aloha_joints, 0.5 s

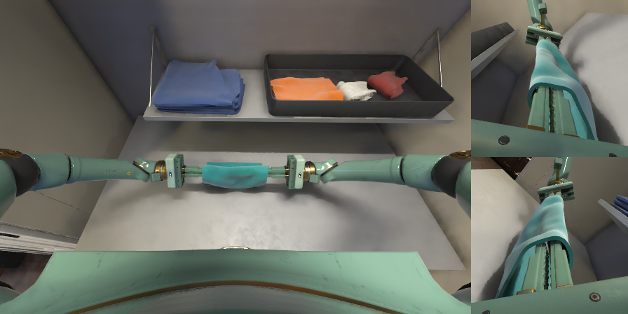R joints 64 42 -118 77 4 66 135, 390 -108 151, 2 100 -9, 55 6 83, 5. L joints 64 42 -119 76 3 68 136, 391 111 153, 0 -100 -8, -56 6 -83, 4. Torso joints 449. Base. Head 0 56. Camera 104 0 674, 56 0 -83, 0 -100 0
[1.115, 0.729, -2.071, 1.324, 0.049, 1.186, 2.373, 0.04, 1.109, 0.731, -2.066, 1.337, 0.068, 1.153, 2.356, 0.05, 0.449, 0.000, 0.000, 0.000, 0.002, 0.979]

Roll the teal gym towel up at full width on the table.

[1.058, 0.716, -2.136, 1.330, 0.107, 1.160, 2.510, 0.00, 1.046, 0.715, -2.124, 1.337, 0.128, 1.133, 2.483, 0.06, 0.449, 0.000, 0.000, 0.000, 0.004, 0.979]
